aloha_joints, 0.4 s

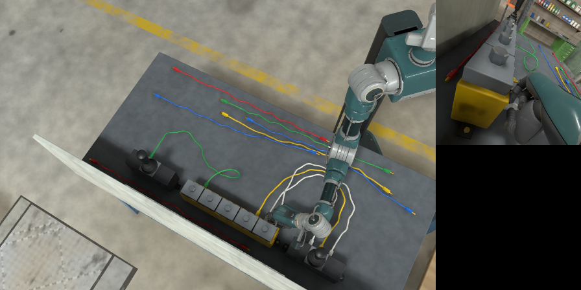R joints 14 8 36 85 -53 -100 99, 332 -546 45, -3 -29 -96, -78 -59 20, 0, tips 12 37 104, 18 57 107, 6 45 62, -10 43 56, -22 42 51. Torso joints 782. Base. Camera 665 -713 1760, -39 2 -92, 25 96 -9
[0.251, 0.143, 0.632, 1.489, -0.925, -1.745, 1.720, 0.00, 0.012, 0.037, 0.104, 0.018, 0.057, 0.107, 0.006, 0.045, 0.062, -0.010, 0.043, 0.056, -0.022, 0.042, 0.051, 0.782, 0.000, 0.000, 0.000]

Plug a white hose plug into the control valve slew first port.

[0.256, 0.136, 0.635, 1.475, -0.937, -1.712, 1.792, 0.00, 0.021, 0.057, 0.092, 0.023, 0.036, 0.092, 0.006, 0.045, 0.062, -0.010, 0.043, 0.056, -0.021, 0.042, 0.051, 0.782, 0.000, 0.000, 0.000]
